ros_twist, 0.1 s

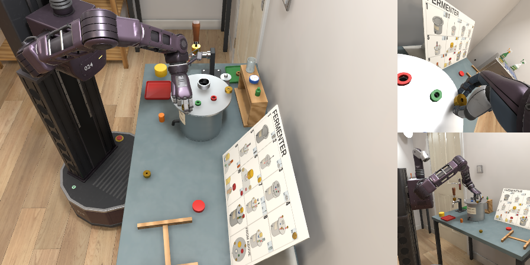R 492 18 942, -1 0 -100, 67 -74 0, 25, tips 12 19 105, 21 56 106, 5 57 105, -8 35 48, -18 33 44. Base. Camera 906 -641 1722, -31 57 -76, 87 49 1

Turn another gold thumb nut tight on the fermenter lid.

twist: {linear: {x: -0.005, y: 0.001, z: 0.002}, angular: {x: -0.02, y: -0.01, z: 1.89}}
gripper: {position: 0.038}
thumb: {thumb_x: 0.000, thumb_y: 0.000, thumb_z: 0.000}
index: {index_x: 0.000, index_y: 0.000, index_z: 0.000}
middle: {middle_x: 0.000, middle_y: 0.000, middle_z: 0.000}
ring: {ring_x: 0.000, ring_y: -0.005, ring_z: 0.010}
little: {little_x: 0.000, little_y: 0.001, little_z: 0.010}
cmd_vel: {linear: {x: 0.000, y: 0.000}, angular: {z: 0.00}}
